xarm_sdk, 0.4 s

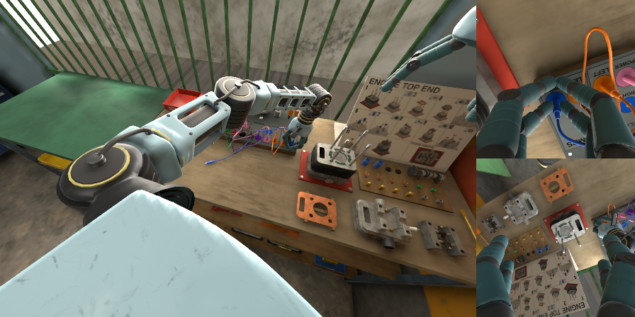R 548 -24 1226, 0 0 -100, 0 100 0, 112, tips 19 -66 131, 19 66 131, -19 66 131, -19 -66 131. L 600 194 871, -9 6 -99, -10 99 7, 0, tips 18 8 131, 19 -7 130, -19 -10 131, -19 13 132. Base. Head 43 54. Camera 109 51 1398, 43 40 -81, 68 -74 0
right.set_servo_cartesian([548.0, -24.5, 1226.3, -179.9, -0.1, -180.0])
right.set_gripper_position(850)
right.move_thumb(18.6, -65.9, 131.2)
right.move_index(18.6, 65.7, 131.2)
right.move_middle(-18.6, 65.7, 131.2)
right.move_ring(-18.6, -65.7, 131.2)
left.set_servo_cartesian([599.8, 193.7, 871.0, 176.0, -4.7, -174.0])
left.set_gripper_position(0)
left.move_thumb(18.4, 8.2, 130.6)
left.move_index(18.6, -6.7, 130.5)
left.move_middle(-18.6, -10.0, 131.3)
left.move_ring(-18.6, 12.8, 132.1)
base.move(0.0, 0.0, 0.0)
head.move(42.6, 53.7)

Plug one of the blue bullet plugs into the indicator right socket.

right.set_servo_cartesian([547.8, -25.0, 1226.3, -179.9, -0.1, -180.0])
left.set_servo_cartesian([600.6, 192.8, 872.9, 176.0, -4.5, -174.0])
left.set_gripper_position(142)
left.move_thumb(18.3, 16.6, 131.1)
left.move_index(18.6, -18.0, 131.5)
left.move_middle(-18.6, -18.0, 131.3)
left.move_ring(-18.6, 19.1, 130.8)
